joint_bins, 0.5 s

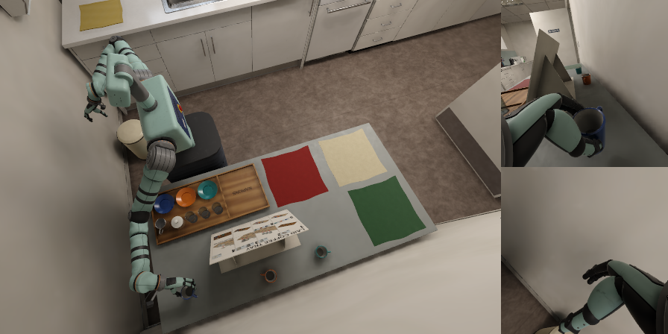R joints 33 91 -36 139 72 -76 90, 399 -293 977, 0 1 -100, 100 0 0, 72, tips 13 -3 105, 18 81 105, 3 82 106. L joints 49 28 95 77 -66 -90 137, 154 759 926, -15 58 -80, 99 14 -9, 49, tips 13 -13 104, 18 -77 107, 3 -72 105. Torso joints 270. Base. Camera -167 765 2066, -13 -38 -92, -93 35 -2

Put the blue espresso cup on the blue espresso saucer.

127 124 127 126 127 126 127 228 128 128 128 128 128 128 128 128 128 129 127 130 126 123 131 130 106 128 128 128 128 128 128 128 128 128 138 128 128 128
